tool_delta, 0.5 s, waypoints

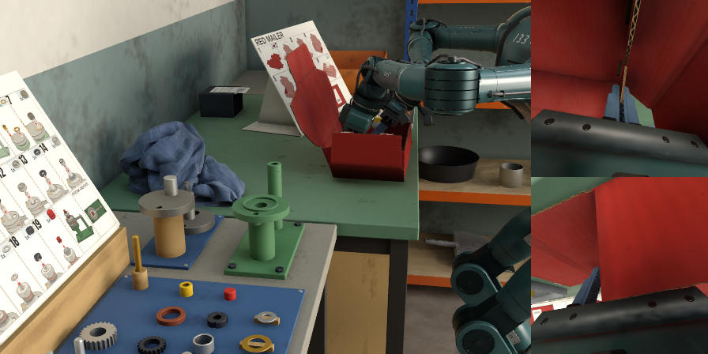R 270 500 1645, -55 81 21, -37 -1 -93, 60. L 168 471 1405, -32 94 13, -34 1 -94, 4. Base. Camera 523, -1 34 94, 100 3 0

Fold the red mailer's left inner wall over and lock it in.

R501500503500499500500 L514501518500499500501 B500500500
